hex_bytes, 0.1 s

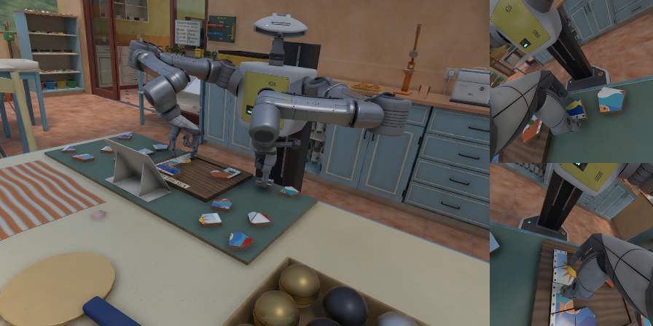R -179 391 1013, -9 100 -4, 87 10 48, 34, tips 13 15 134, 16 83 135, 7 48 70, -11 46 62. L 98 401 871, 0 100 2, -14 2 -99, 23, tips 14 -21 134, 16 -73 135, 7 -47 74, -11 -44 66. Base. Camera 444, 3 37 93, 100 -8 0

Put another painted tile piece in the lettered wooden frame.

8677897D37EE7FD831A278017E880080081F80080080081E8017FF8107B48027AB7EF7F680FEDB800800800800800800800800800800800800800800800
